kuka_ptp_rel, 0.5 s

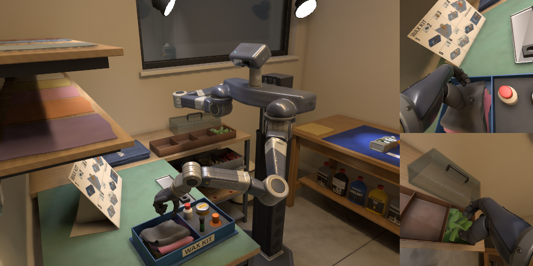R joints 76 91 84 107 -57 -85 -75, -145 -573 986, 0 0 -100, -31 -95 0, 36, tips 15 21 124, 24 72 125, 6 72 125, -10 40 66, -21 39 59. L joints 36 62 -62 72 75 -72 -33, 590 138 902, 0 -4 -100, -56 83 -3, 33, tips 15 -23 124, 24 -71 125, 6 -70 125, -9 -40 66, -21 -39 60. Torso joints 546. Base. Camera 955 988 1576, -49 -80 -35, -85 53 -3

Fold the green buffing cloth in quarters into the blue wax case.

R: PTP_REL {A1 4.47, A2 -2.48, A3 2.90, A4 -3.88, A5 3.70, A6 2.39, A7 -0.50}
R: GRIP(35.7)
L: PTP_REL {A1 -1.07, A2 1.90, A3 1.63, A4 4.07, A5 1.26, A6 -2.08, A7 17.57}
L: GRIP(34.2)
L: SET_middle({middle_x 0.4, middle_y -1.0, middle_z 0.4})
SET_torso({t1 1.3})
